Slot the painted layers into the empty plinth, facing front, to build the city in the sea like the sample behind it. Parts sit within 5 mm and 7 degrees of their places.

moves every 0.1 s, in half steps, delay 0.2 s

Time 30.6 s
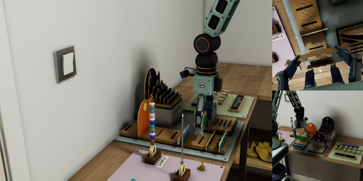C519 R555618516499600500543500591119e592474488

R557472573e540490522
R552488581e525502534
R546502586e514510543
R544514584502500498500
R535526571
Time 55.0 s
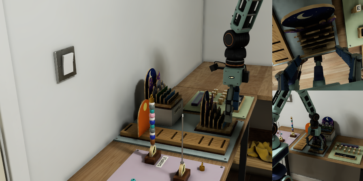C519 R585626544500600498543502590119e604478509

R498504500
hold
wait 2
R500502502
R500506502
R500510502
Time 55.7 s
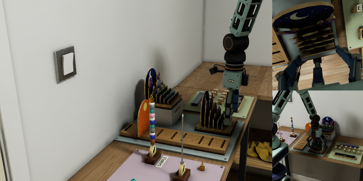C519 R585628545500600499543501590119e603479511

R500510500
R500510500
R500510500
R500510500
R500510500
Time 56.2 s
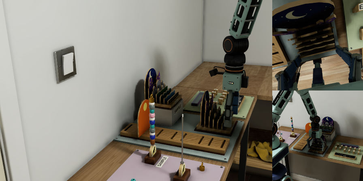C519 R585630545500600499543501590119e602481513

R500512500
R500510500
hold
hold
R500500500
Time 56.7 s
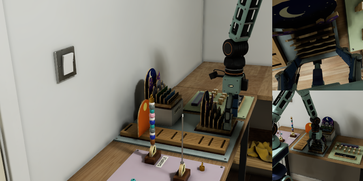C519 R585633545500600499543501590119e601483514

hold
R500500500500500500510
hold
R500500500500500500509
hold
R500498500500500500508
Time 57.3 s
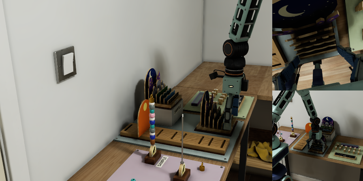C519 R585633545500600499543501590130e601483514

R500486500
R502466498
R506436497502500500500
R512414495
R517408492
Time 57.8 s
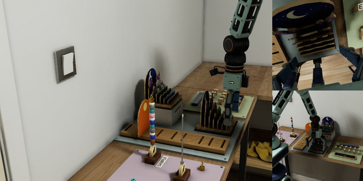C519 R585625545500600500543500590138e604477509

R519416490
R517440492
R514466495
R506486497500500498500
hold
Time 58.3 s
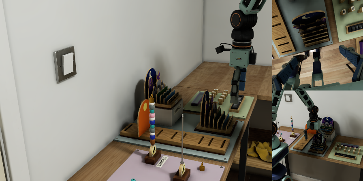C519 R590606543499600500543500590138e614467494

hold
hold
hold
hold
hold
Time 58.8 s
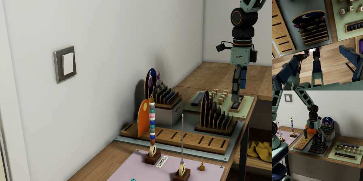C519 R590606543500600501543499590138e614467494

hold
hold
hold
hold
hold
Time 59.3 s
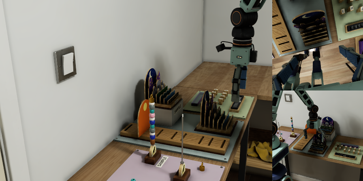C519 R590606543500600501543499590138e614467494

done
